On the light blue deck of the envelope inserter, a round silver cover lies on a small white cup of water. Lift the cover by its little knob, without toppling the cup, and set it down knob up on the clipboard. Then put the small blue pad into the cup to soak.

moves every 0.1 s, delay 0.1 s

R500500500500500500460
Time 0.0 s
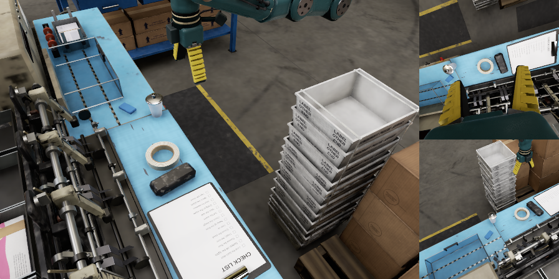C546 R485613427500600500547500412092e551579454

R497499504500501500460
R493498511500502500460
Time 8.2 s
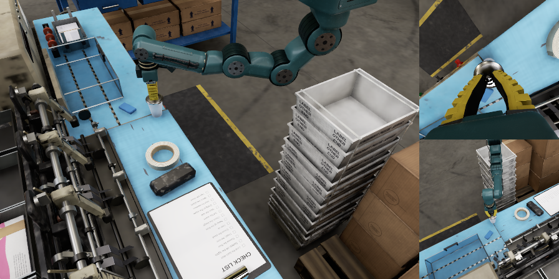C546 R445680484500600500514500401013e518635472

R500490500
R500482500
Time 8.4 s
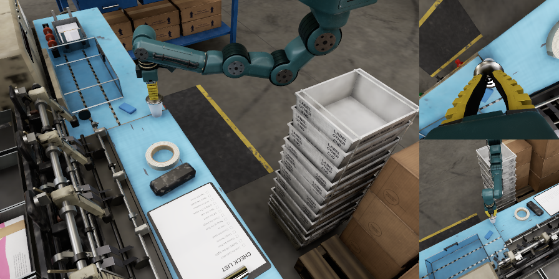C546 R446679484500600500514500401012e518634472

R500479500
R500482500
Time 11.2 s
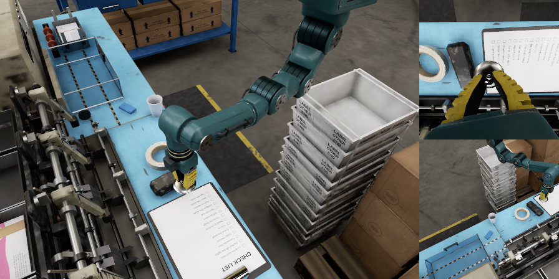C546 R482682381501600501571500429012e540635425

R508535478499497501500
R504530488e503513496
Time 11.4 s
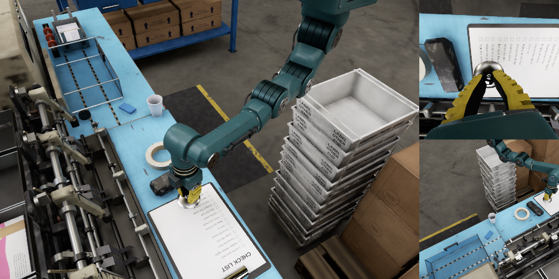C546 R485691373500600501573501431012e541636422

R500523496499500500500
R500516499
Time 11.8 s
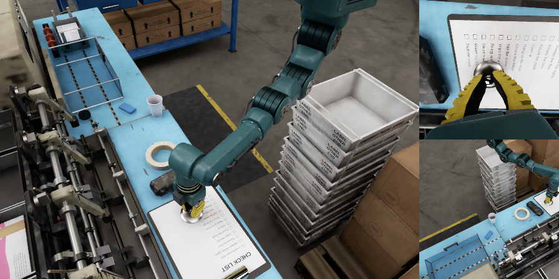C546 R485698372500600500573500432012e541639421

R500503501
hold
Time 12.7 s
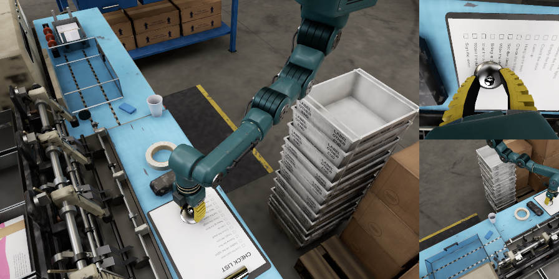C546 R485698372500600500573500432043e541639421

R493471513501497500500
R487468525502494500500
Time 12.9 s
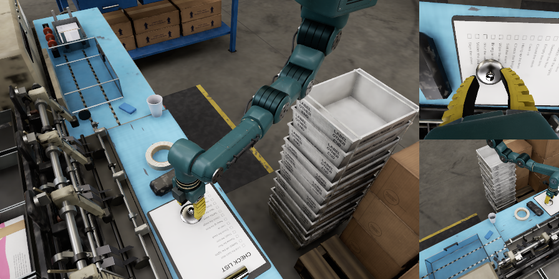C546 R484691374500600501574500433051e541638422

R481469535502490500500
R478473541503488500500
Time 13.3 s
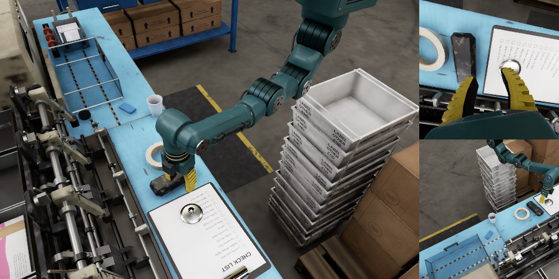C546 R474678393499600504586503449051e536636429

R477484545504482500500
R477487543505481500500
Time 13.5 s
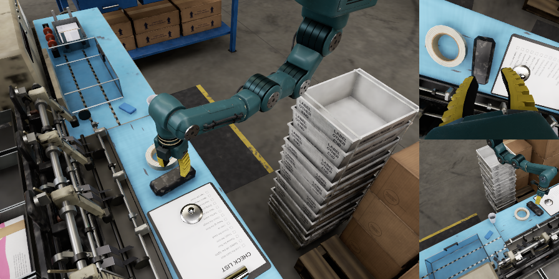C546 R470675401498600506591504459051e534635433

R479490541505481500500
R480491539505482500500
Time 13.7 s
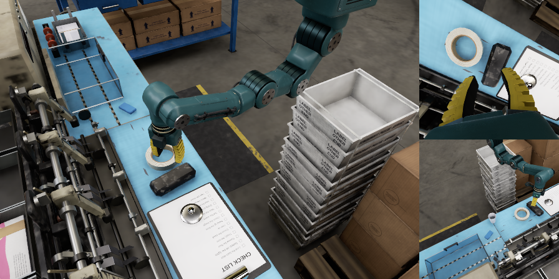C546 R465673410497600509596505472051e532635436

R481493538504482500500
R480493537504481501500
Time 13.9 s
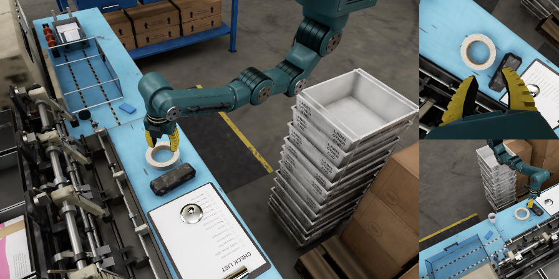C546 R461672418496599512599506486051e529634439

R480494537504481501500
R480493537505481501500
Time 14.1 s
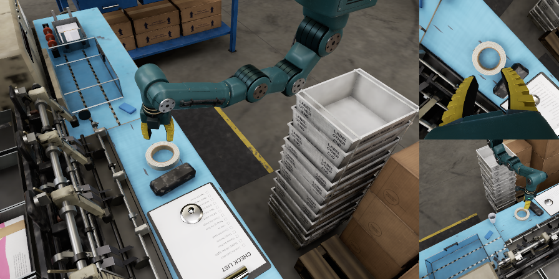C546 R456670426493599513600507500051e528634442

R480493537505481501500
R480493537504481501500
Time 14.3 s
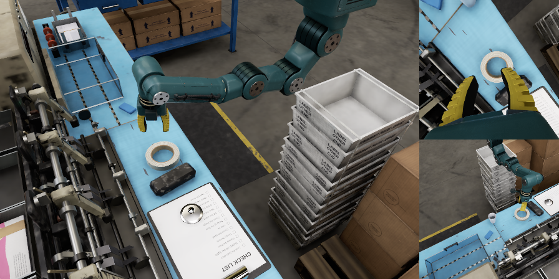C546 R451668436490598516598507518051e526634445

R480493537504482500500
R480492537504482500500
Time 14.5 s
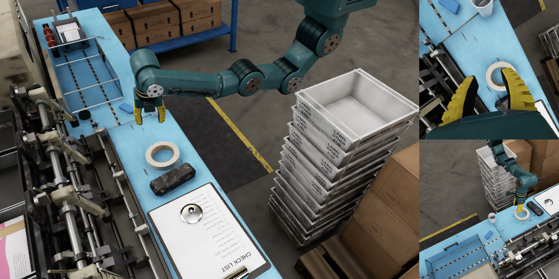C546 R448667442489598517596506528051e524633448

R480493537504481501500
R481494537504481501500
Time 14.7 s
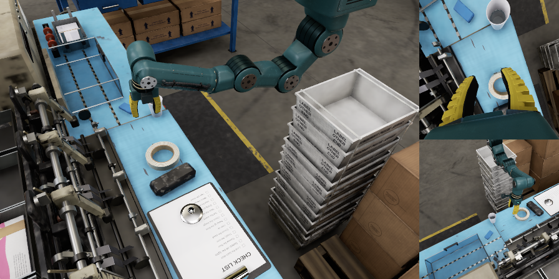C546 R443666450486597518591505542051e522632452

R480495538504481501500
R479499538504481501500
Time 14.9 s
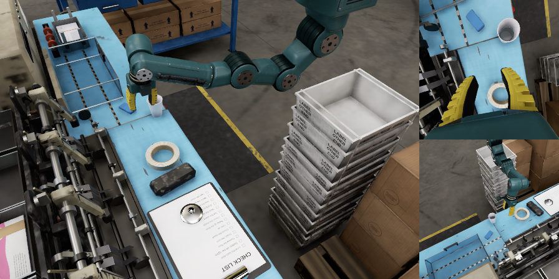C546 R439664458483597518584504554051e520631455

R479508540505482501500
R479518540504483501500
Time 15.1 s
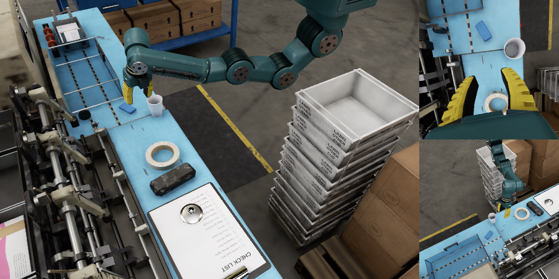C546 R433667469480596519573502568051e517630459

R481529537503485501500
R483537532503488501500
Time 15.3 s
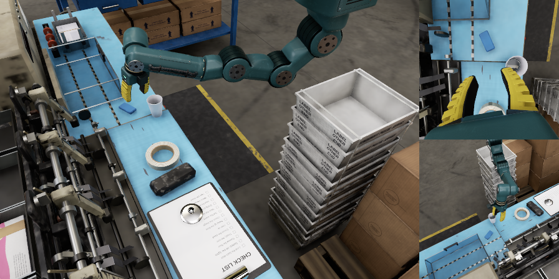C546 R430671475478596519567501574051e516632463

R487544525502491501500
R489543519501494501500
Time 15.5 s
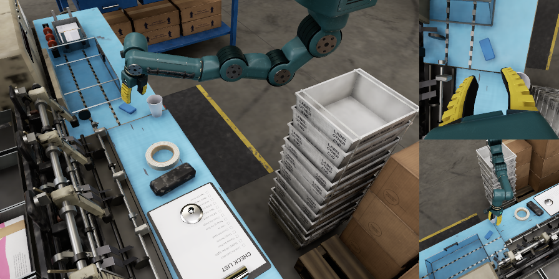C546 R426683482476595518561500579051e514634466

R493535513501497501500
R495523507500498501500
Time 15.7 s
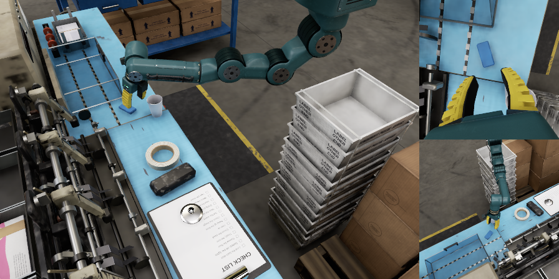C546 R425689485476595519560500580051e513636467

R498512502500499501500
R499504501
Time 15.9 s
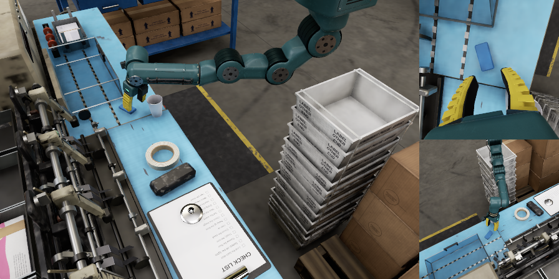C546 R425691485475595518559500581051e513637468

hold
hold
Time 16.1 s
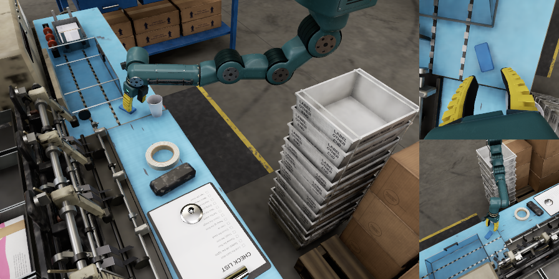C546 R425691485475595518559500581051e513638468

R495505502
R490512505500499500500
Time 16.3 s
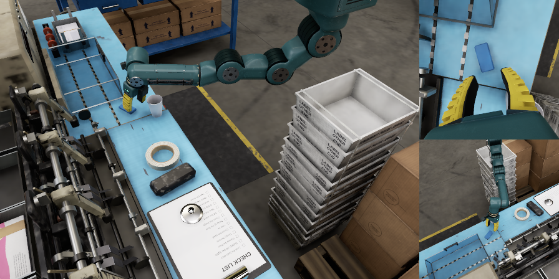C546 R423693486475595518559500581051e513637468

R486516507
R487516507
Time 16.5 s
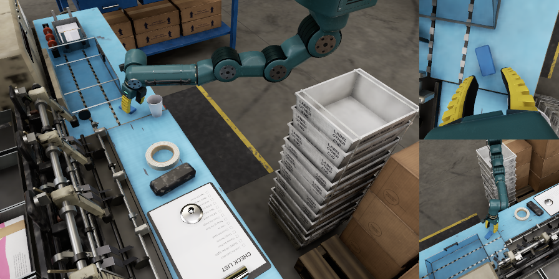C546 R421696487475595518558500581051e509634468

R490515506
R494512504
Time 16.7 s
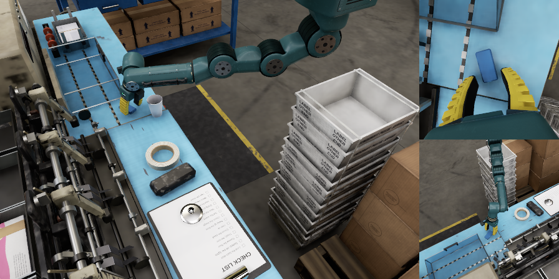C546 R419699488475595518558500581051e506631469

R497507502
R499503500
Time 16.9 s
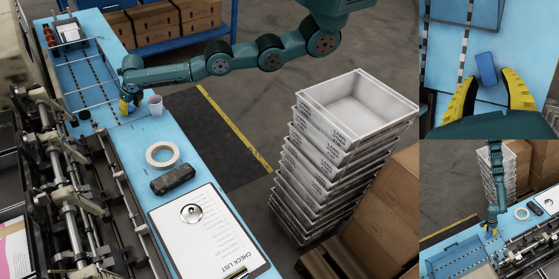C546 R418701489475595518558500581051e505631469

hold
hold
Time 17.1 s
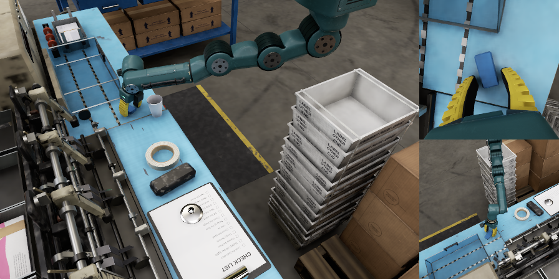C546 R418701489475595518558500581051e505631469

hold
R500500500500499500473
hold
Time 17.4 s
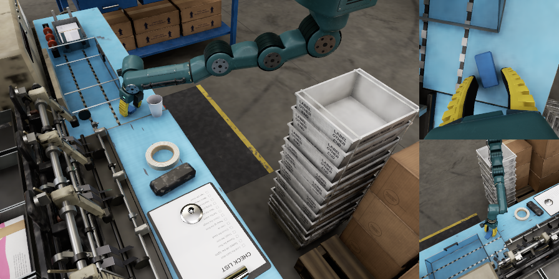C546 R418701489475595518558500581050e505631469

hold
hold
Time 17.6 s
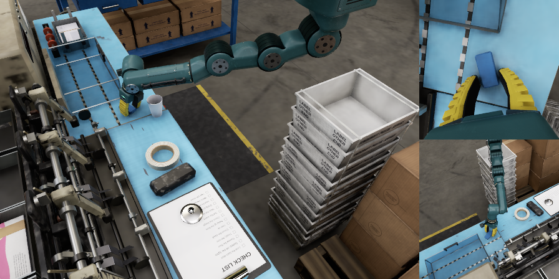C546 R418701489475595518558500582034e505631469

hold
hold
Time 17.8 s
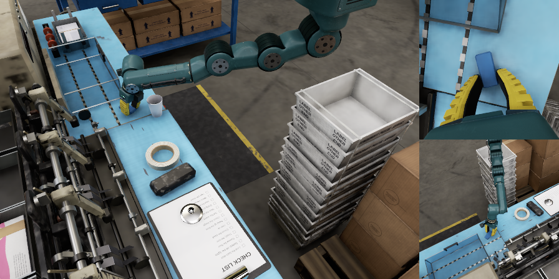C546 R418701489475595518558500582031e505631469

R501498500
R502492498
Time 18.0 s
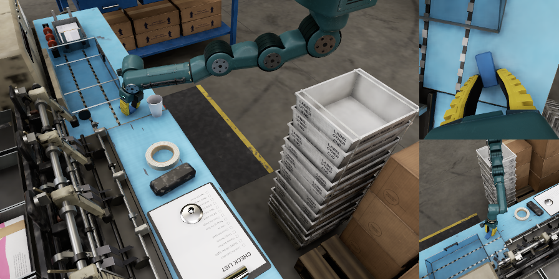C546 R418701489475595518558500582031e506631469

R504483497
R506475495
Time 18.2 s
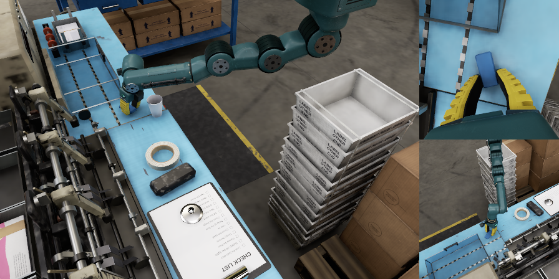C546 R419699488475595518558500582031e507631469

R507475496
R505481497
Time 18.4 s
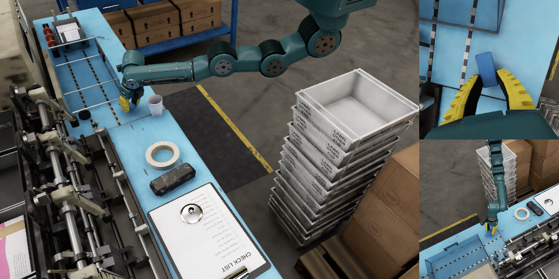C546 R421692487474595518558500582031e510632469

R503489499
R501495499
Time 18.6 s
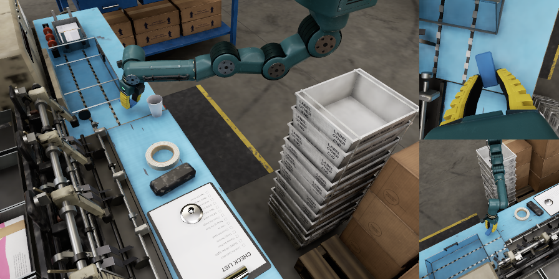C546 R421689487474595518558500582031e510631468

hold
hold
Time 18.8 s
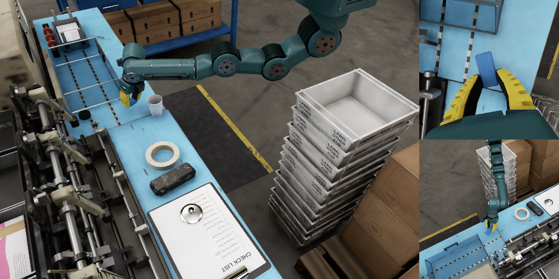C546 R422689486475595518558500582031e510631468

hold
R501497500497502499500
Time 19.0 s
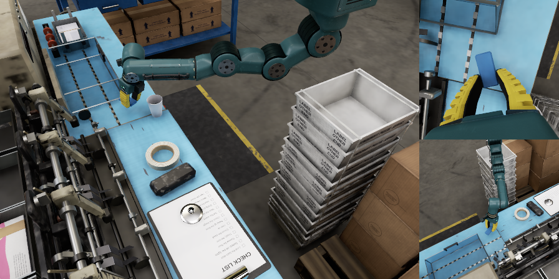C546 R421689486475595518558500582031e510631468

R502494500494504499500
R504489500491506498500
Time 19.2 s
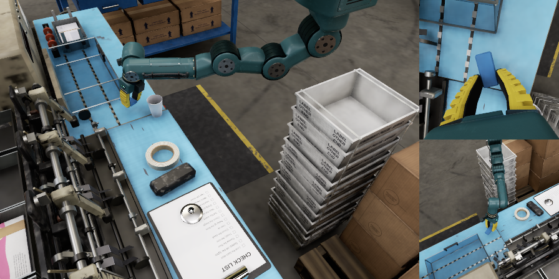C546 R422687486476596515560503580031e510630469

R507486499488508497500
R506483499486509496500
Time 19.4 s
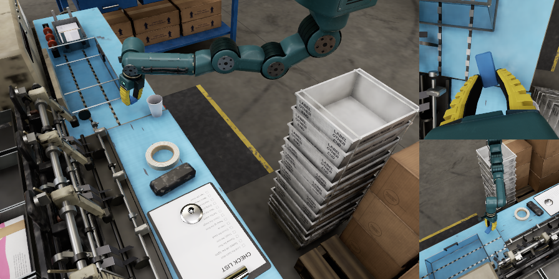C546 R423684486478597508565508576031e510628471

R507484500485510496500
R507483500485510496500
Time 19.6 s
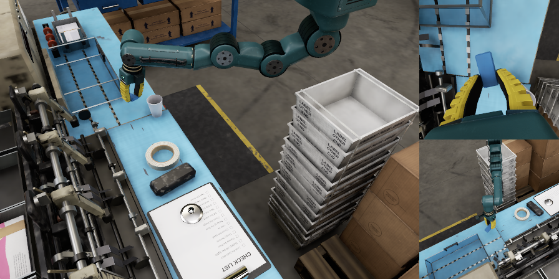C546 R425680486482598496572516568031e509625473

R508484499485510496500
R507483499485510496500
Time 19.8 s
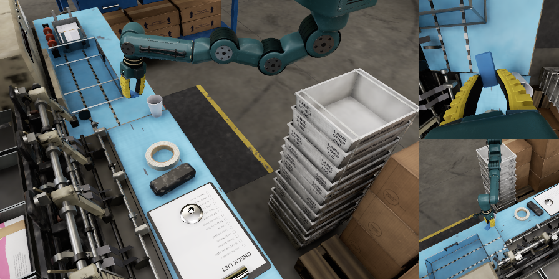C546 R426677486484598489576520562031e509622476

R508485499484509496500
R508486500484509496500
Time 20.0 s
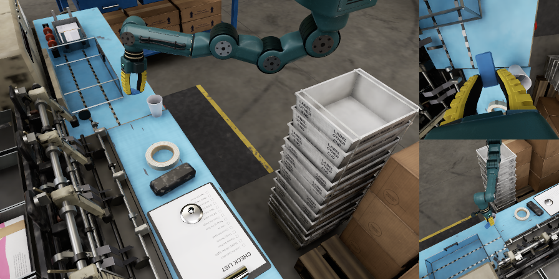C546 R428673486485596476582525552031e509620479

R508487500485510496500
R508488500485510496500
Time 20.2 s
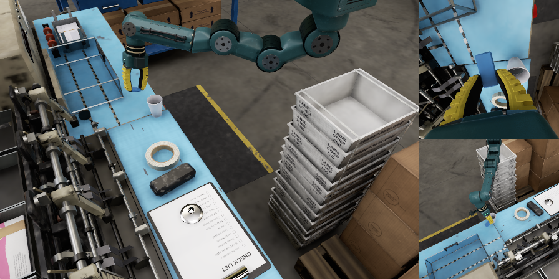C546 R429671486486594469585527545031e510618482

R508491499484510496500
R508492499484510496500
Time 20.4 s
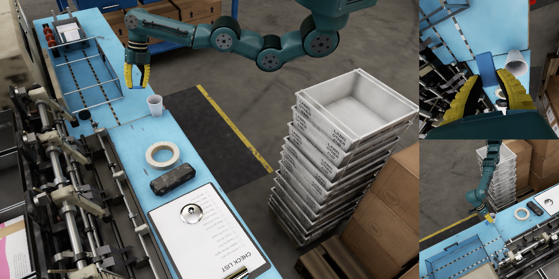C546 R431669486486589457590530532031e511618485

R508492500485510496500
R508494500485510496500
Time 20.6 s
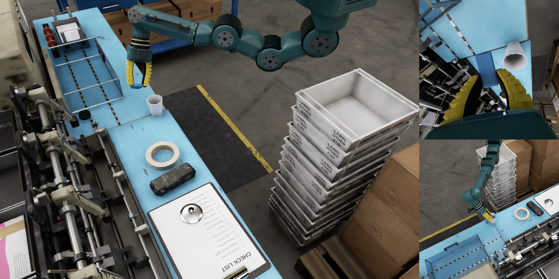C546 R433667485485586451592530525031e513618488

R508494499485510496500
R509496499484509496500
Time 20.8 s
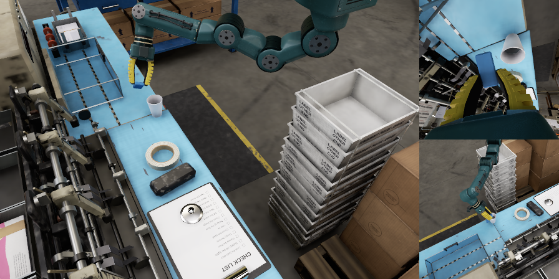C546 R434666485483581443595530514031e515619490

R508497500484509496500
R508498500485510496500
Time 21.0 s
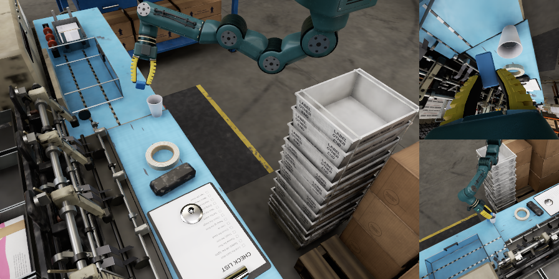C546 R436665485481574435596528504031e517621493

R508499500485510496500
R509501499484510497500
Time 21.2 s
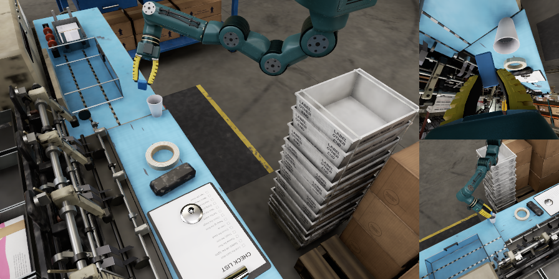C546 R438665485478567429597525494031e520624494

R508501500484510497500
R508500500485510496500
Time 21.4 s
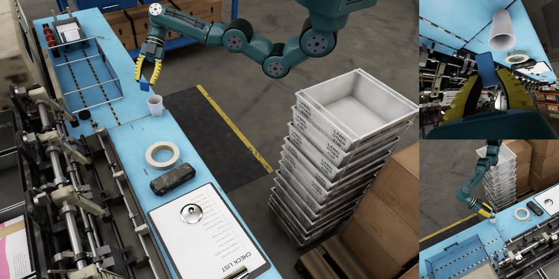C546 R440665485474559424596521483031e524627496

R508500500485509496500
R508501500485509496500
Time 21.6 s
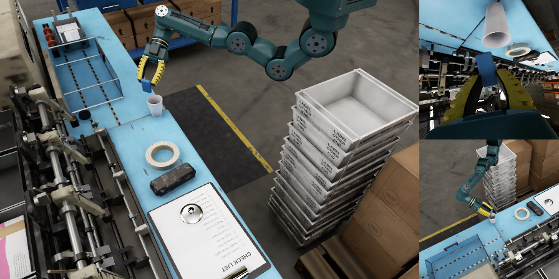C546 R442665485469549419595514472031e527630497

R508501500484510497500
R508500500485510497500
